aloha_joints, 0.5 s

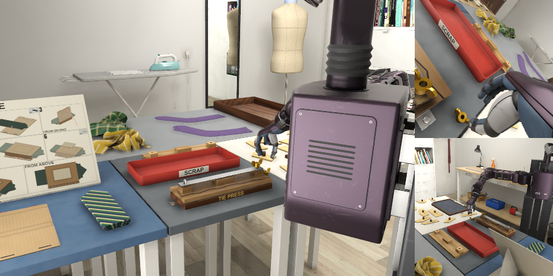R joints 79 104 -95 104 75 -38 22, 372 -507 71, 0 0 -100, 97 -23 0, 33, tips 13 16 104, 20 62 105, 5 62 105, -9 34 55, -19 33 50. Torso joints 611. Base. Camera -66 622 485, 49 -82 -29, -86 -51 0
[1.373, 1.811, -1.664, 1.821, 1.303, -0.664, 0.383, 0.41, 0.013, 0.016, 0.104, 0.020, 0.062, 0.105, 0.005, 0.062, 0.105, -0.009, 0.034, 0.055, -0.019, 0.033, 0.050, 0.611, 0.000, 0.000, 0.000]

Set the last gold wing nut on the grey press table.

[1.427, 1.893, -1.575, 2.171, 1.105, -0.902, 0.729, 0.42, 0.013, 0.016, 0.104, 0.020, 0.062, 0.105, 0.005, 0.063, 0.105, -0.009, 0.034, 0.055, -0.018, 0.032, 0.050, 0.610, 0.000, 0.000, 0.000]
